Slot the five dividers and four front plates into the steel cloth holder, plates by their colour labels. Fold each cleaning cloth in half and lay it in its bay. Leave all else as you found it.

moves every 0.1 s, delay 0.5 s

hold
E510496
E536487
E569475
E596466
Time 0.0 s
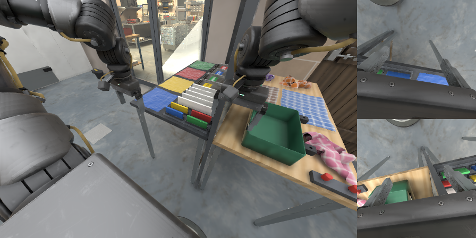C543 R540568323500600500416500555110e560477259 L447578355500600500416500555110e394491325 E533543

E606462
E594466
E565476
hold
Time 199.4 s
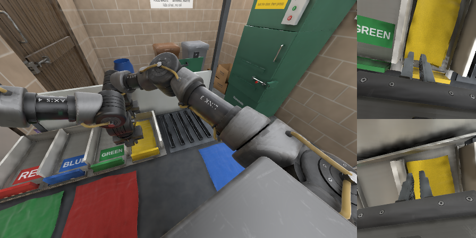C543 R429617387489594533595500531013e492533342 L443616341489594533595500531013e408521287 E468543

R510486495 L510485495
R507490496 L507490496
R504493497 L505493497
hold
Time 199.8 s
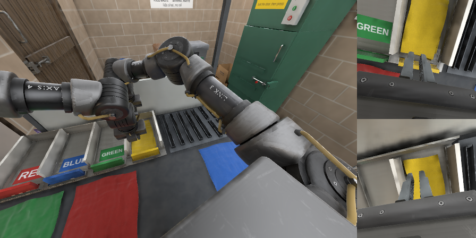C543 R434607385489594533595500531013e499524345 L449607339489594533595500531013e411515285 E468543

R501499500
hold
hold
B499500502
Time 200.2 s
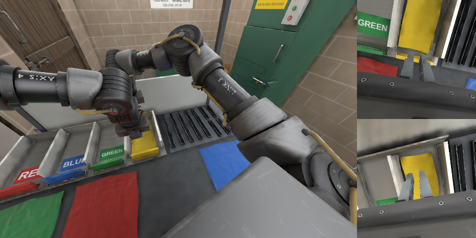C543 R438601383489594533595500531013e503520346 L453601337489594533595500531013e414511284 E468543

B498500508
B496500518
B493500528
R498500498 B490500538
R498499498 L498499498 B488500546
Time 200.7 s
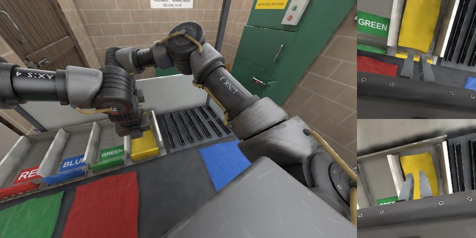C543 R439601382489594533595500531013e503520346 L453601336489594533595500531013e414511284 E468543

B486499553
L500500499500499500500 B484499561
R499500498 L500500499 B483499566
B482499571
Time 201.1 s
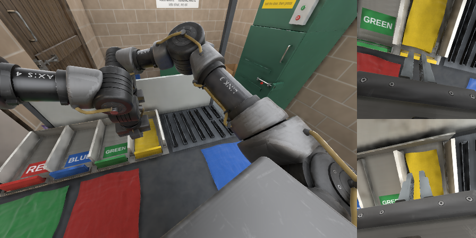C543 R439601382489594532595500531013e502520345 L453601336489594533595500531013e413511282 E468543

B481499576
B480498579
B479498582
R500499499 L500499499 B478498583
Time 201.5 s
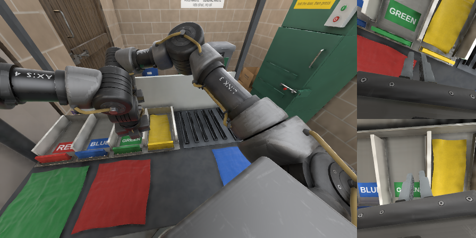C543 R438601382489594532595500531013e500520345 L453601336489594533595500532013e413511281 E468543

B479498580
B479498580
B480498577
B480498574
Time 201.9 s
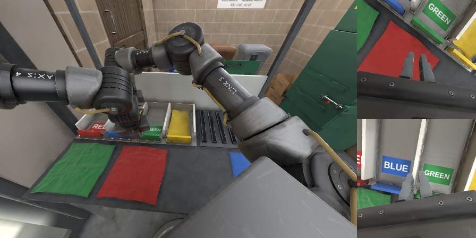C543 R438601382489594532595500531013e499520344 L453601336489594533595500532013e412511280 E468543

B482499568
B483499563
B485499558
R501500501 L501500501 B487499550
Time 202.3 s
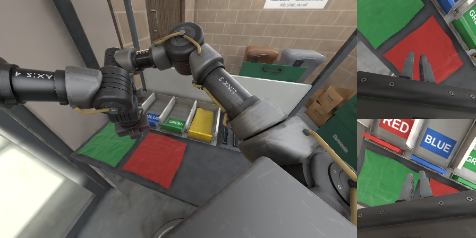C543 R438601382489594533595500531013e500520345 L453601336489594533595500532013e412511281 E468543

R501500501 B490499542
B492499533
R501500501 B494499524
R502500501 L502500501 B496499515
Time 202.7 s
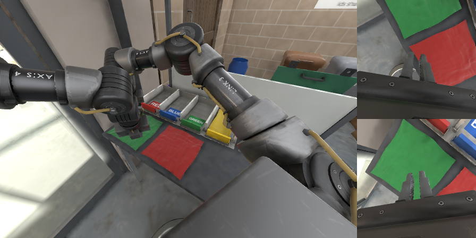C543 R438601382489594533595500531013e501520345 L453601336489594533595500532013e413511282 E468543

R503500501 L502500501500501500500
B499499497
B498499489
B497499481
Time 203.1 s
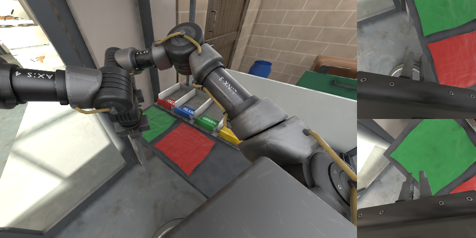C543 R438601382489594533595500531013e502520346 L453601336489594533595500532013e414511283 E468543

B496500473
L502499499 B494500466
R502500501 B493500460
B491500453
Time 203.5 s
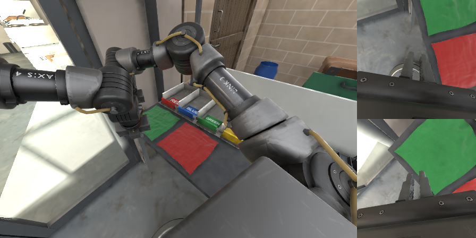C543 R439601382489594533595500531013e504520346 L453601336489594533595500531013e414511284 E468543

L501500500 B490500448
L501500500 B489500441
R501499499500501500500 B489500435
B488500430
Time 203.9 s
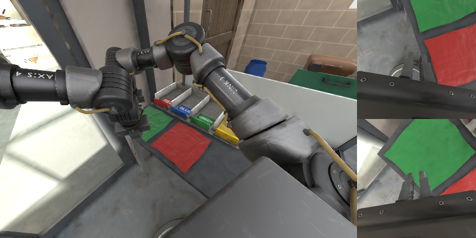C543 R439601382489594533595500531013e506520346 L454601336489594533595500531013e415511285 E468543

L501500500 B486500425
B485501421
R501499499 L501499499 B485501417
B485501415
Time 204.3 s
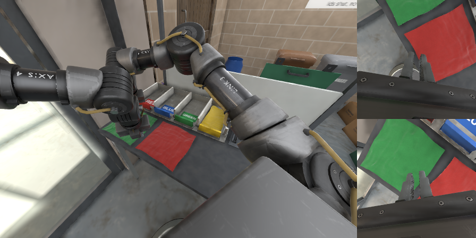C543 R439601383489594533595500531013e507520346 L454601337489594533595500531013e416511286 E468543

R501499500 B484501413
B484501413
B484501412
B484501410
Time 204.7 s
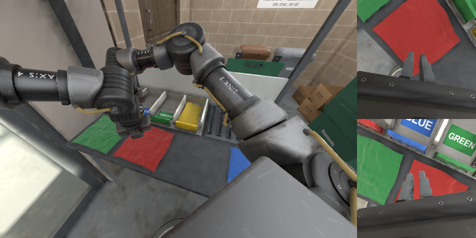C543 R439601383490594532595500531013e508520345 L454601337489594533595500531013e417511286 E468543

B485501412
B485501413
B484501414
R500500499 B485501419
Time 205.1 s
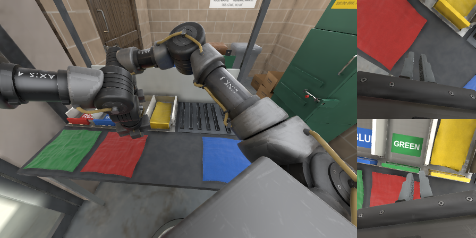C543 R439601383490594532595500531013e508520345 L454601337489594533595500531013e417511286 E468543

B486501421
B487501426
R499500500 B487501430
B488501435
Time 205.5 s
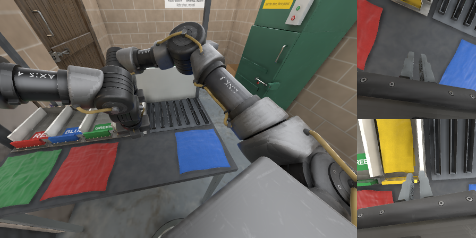C543 R439601383490594532595500531013e508520345 L454601336489594533595500531013e416511286 E468543

B489501441
B490501448
R498500499 B491501453
B492500460
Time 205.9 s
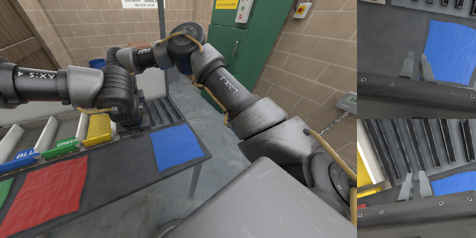C543 R439601383490594532595500531013e507520346 L454601337489594533595500531013e416511286 E468543

L498500499 B494500468
B495500476
B497500482
R498500499500499500500 B498500490
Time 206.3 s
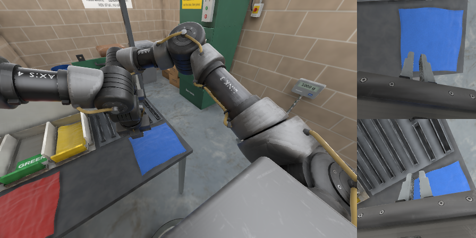C543 R439601383490594532595500531013e506520346 L454601337489594533595500531013e415511285 E468543

L499500500
hold
hold
hold
